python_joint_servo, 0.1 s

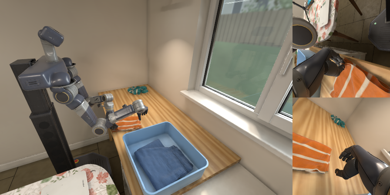R joints 17 34 5 84 45 -102 -63, 529 -215 922, 9 15 -98, 52 84 17, 38, tips 15 20 124, 21 73 126, 4 73 125, -12 74 122, -27 75 109. L joints -30 24 -26 91 27 -88 -77, 328 -145 837, 42 -2 -91, 60 76 26, 0, tips 17 -45 121, 22 -57 125, 4 -55 125, -13 -50 121, -27 -52 109. Torso joints 592. Base. Camera 208 -1024 1542, 37 81 -46, 91 -42 0
right.servo_j([0.291, 0.587, 0.080, 1.462, 0.778, -1.773, -1.102])
right.gripper.move(0.038)
right.move_thumb(0.015, 0.020, 0.124)
right.move_index(0.021, 0.073, 0.126)
right.move_middle(0.004, 0.073, 0.125)
right.move_ring(-0.012, 0.074, 0.122)
right.move_little(-0.027, 0.075, 0.109)
left.servo_j([-0.516, 0.411, -0.447, 1.583, 0.467, -1.541, -1.344])
left.gripper.move(0.000)
left.move_thumb(0.017, -0.045, 0.121)
left.move_index(0.022, -0.057, 0.125)
left.move_middle(0.004, -0.055, 0.125)
left.move_ring(-0.013, -0.050, 0.121)
left.move_little(-0.027, -0.052, 0.109)
torso.move(0.592)
base.move(0.000, 0.000, 0.000)

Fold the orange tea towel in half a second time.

right.move_index(0.021, 0.074, 0.125)
right.move_ring(-0.013, 0.073, 0.122)
right.move_little(-0.027, 0.076, 0.109)
left.servo_j([-0.513, 0.405, -0.448, 1.580, 0.470, -1.537, -1.356])
left.move_thumb(0.018, -0.065, 0.112)
left.move_index(0.020, -0.040, 0.118)
left.move_middle(0.005, -0.048, 0.122)
left.move_little(-0.027, -0.053, 0.109)
